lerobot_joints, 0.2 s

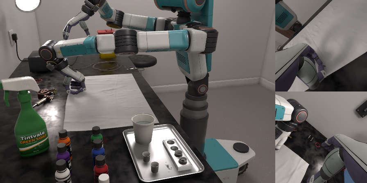R joints 108 30 -68 98 64 -98 61, 624 -65 205, 0 0 -100, 100 0 0, 93, tips 15 -10 122, 21 103 119, 4 105 123, -13 105 119, -28 101 98. L joints 106 4 -114 28 123 -110 -158, 652 121 -6, 11 0 -99, 99 -1 11, 0, tips 17 -40 103, 20 -52 102, 7 -34 83, -8 -31 75, -17 -31 66. Torso joints 195. Camera 601 1158 430, -20 -90 -39, -98 22 0
{"right_j1.pos": 108.3, "right_j2.pos": 30.1, "right_j3.pos": -68.3, "right_j4.pos": 98.5, "right_j5.pos": 63.6, "right_j6.pos": -97.8, "right_j7.pos": 61.2, "right_grip.pos": 100, "right_thumb_x.pos": 14.8, "right_thumb_y.pos": -9.7, "right_thumb_z.pos": 122.0, "right_index_x.pos": 21.3, "right_index_y.pos": 103.4, "right_index_z.pos": 119.1, "right_middle_x.pos": 3.9, "right_middle_y.pos": 105.1, "right_middle_z.pos": 122.9, "right_ring_x.pos": -12.6, "right_ring_y.pos": 105.4, "right_ring_z.pos": 119.5, "right_little_x.pos": -28.4, "right_little_y.pos": 101.5, "right_little_z.pos": 98.4, "left_j1.pos": 105.8, "left_j2.pos": 4.3, "left_j3.pos": -113.9, "left_j4.pos": 28.2, "left_j5.pos": 123.5, "left_j6.pos": -110.3, "left_j7.pos": -158.0, "left_grip.pos": 0, "left_thumb_x.pos": 17.4, "left_thumb_y.pos": -40.1, "left_thumb_z.pos": 103.1, "left_index_x.pos": 19.9, "left_index_y.pos": -51.8, "left_index_z.pos": 102.2, "left_middle_x.pos": 6.7, "left_middle_y.pos": -34.3, "left_middle_z.pos": 82.7, "left_ring_x.pos": -8.5, "left_ring_y.pos": -30.7, "left_ring_z.pos": 74.6, "left_little_x.pos": -17.1, "left_little_y.pos": -30.7, "left_little_z.pos": 65.9, "t1.pos": 195.1}

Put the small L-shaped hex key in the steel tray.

{"right_j1.pos": 108.3, "right_j2.pos": 30.1, "right_j3.pos": -68.3, "right_j4.pos": 98.4, "right_j5.pos": 63.6, "right_j6.pos": -97.8, "right_j7.pos": 61.2, "right_grip.pos": 100, "right_thumb_x.pos": 14.8, "right_thumb_y.pos": -9.7, "right_thumb_z.pos": 122.0, "right_index_x.pos": 21.3, "right_index_y.pos": 103.4, "right_index_z.pos": 119.1, "right_middle_x.pos": 3.9, "right_middle_y.pos": 105.1, "right_middle_z.pos": 122.9, "right_ring_x.pos": -12.6, "right_ring_y.pos": 105.3, "right_ring_z.pos": 119.5, "right_little_x.pos": -28.4, "right_little_y.pos": 101.5, "right_little_z.pos": 98.4, "left_j1.pos": 105.8, "left_j2.pos": 4.2, "left_j3.pos": -113.8, "left_j4.pos": 27.9, "left_j5.pos": 123.4, "left_j6.pos": -110.5, "left_j7.pos": -158.1, "left_grip.pos": 0, "left_thumb_x.pos": 17.4, "left_thumb_y.pos": -41.1, "left_thumb_z.pos": 103.1, "left_index_x.pos": 20.7, "left_index_y.pos": -48.0, "left_index_z.pos": 99.8, "left_middle_x.pos": 6.7, "left_middle_y.pos": -32.7, "left_middle_z.pos": 79.6, "left_ring_x.pos": -8.5, "left_ring_y.pos": -29.9, "left_ring_z.pos": 71.3, "left_little_x.pos": -16.4, "left_little_y.pos": -30.0, "left_little_z.pos": 62.8, "t1.pos": 195.1}
